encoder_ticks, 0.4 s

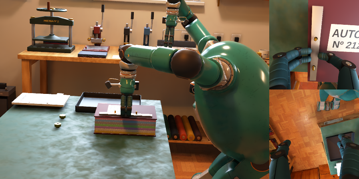R joints 137 89 -54 125 137 -112 -10, 308 -226 280, 0 0 -100, 0 100 0, 126, tips 0 -75 146, 12 74 147, -12 74 147. L joints 92 108 -57 129 105 -85 150, 385 343 76, 1 0 -100, 22 -97 0, 14, tips 0 17 129, 12 -14 130, -12 -14 130. Torso joints 366. Base. Camera 69 1699 538, 20 -95 -25, -97 -22 5
3602,3058,1430,3469,3601,776,1935,126,0,-75,146,12,74,147,-12,74,147,3097,3275,1400,3518,3246,1084,3755,14,0,17,129,12,-14,130,-12,-14,130,366,0,0,2048

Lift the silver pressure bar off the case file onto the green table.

3602,3059,1430,3470,3601,776,1935,126,0,-75,146,12,74,147,-12,74,147,3108,3279,1413,3512,3262,1064,3751,0,0,15,128,12,-11,129,-12,-11,129,366,0,0,2048
